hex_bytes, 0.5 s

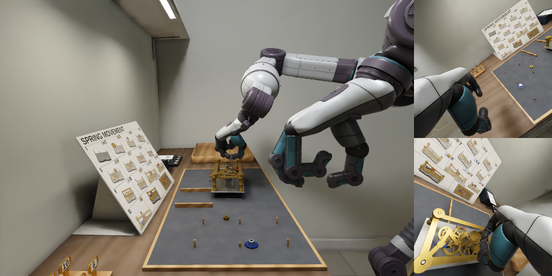R 87 236 940, 14 95 28, -83 -5 56, 0, tips 24 42 133, 27 68 136, 9 55 79. L 166 146 375, 0 100 0, 99 0 -12, 18, tips 24 -31 133, 26 -85 135, 9 -54 93. Base. Camera 357, 0 16 99, 100 3 0

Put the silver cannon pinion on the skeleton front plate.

8107F48378A07DBA0AFFF800800800800800800800800800800800800800800800D98800800800800800800800800800800800800
